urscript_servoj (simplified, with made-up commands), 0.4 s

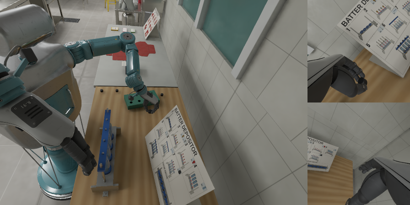R joints 120 31 -50 73 66 -114 32, 553 -250 542, 0 0 -100, 100 0 0, 96, tips 15 -12 123, 21 106 124, 4 106 125. L joints 109 59 -115 118 48 -70 92, 524 297 142, 1 0 -100, -94 -35 0, 14, tips 15 -32 124, 24 -60 125, 6 -61 126. Torso joints 262. Base. Camera 750 -346 856, -23 69 -69, 91 41 11
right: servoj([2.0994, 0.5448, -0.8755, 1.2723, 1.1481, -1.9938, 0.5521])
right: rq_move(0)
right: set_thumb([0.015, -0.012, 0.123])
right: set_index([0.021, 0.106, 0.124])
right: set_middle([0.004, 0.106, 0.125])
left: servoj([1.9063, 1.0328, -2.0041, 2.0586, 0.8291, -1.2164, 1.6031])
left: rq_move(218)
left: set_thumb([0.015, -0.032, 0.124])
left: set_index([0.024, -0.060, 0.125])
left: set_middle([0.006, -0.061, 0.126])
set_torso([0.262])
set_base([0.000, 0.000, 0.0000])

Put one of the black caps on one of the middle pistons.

right: servoj([2.0967, 0.5467, -0.8747, 1.2764, 1.1487, -1.9933, 0.5539])
left: servoj([1.9503, 0.7919, -1.9234, 2.1448, 0.9448, -1.4358, 1.8117])
left: rq_move(254)
left: set_thumb([0.016, -0.045, 0.120])
left: set_index([0.023, -0.054, 0.124])
left: set_middle([0.006, -0.055, 0.123])
set_torso([0.263])
set_base([0.000, 0.000, 0.0001])
